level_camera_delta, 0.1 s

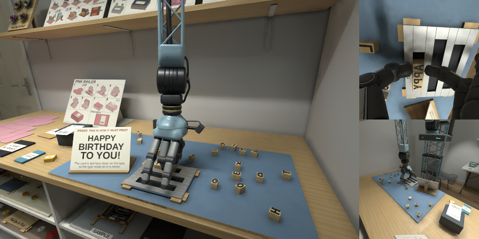R -36 336 530, -4 100 -9, -37 -9 -92, 22, tips 0 -25 158, 30 115 165, 0 21 160, -30 115 165. Camera 374, -1 31 95, 100 3 0

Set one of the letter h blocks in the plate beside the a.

R500500500500500500504t500498500i500508493m500502500r500508493
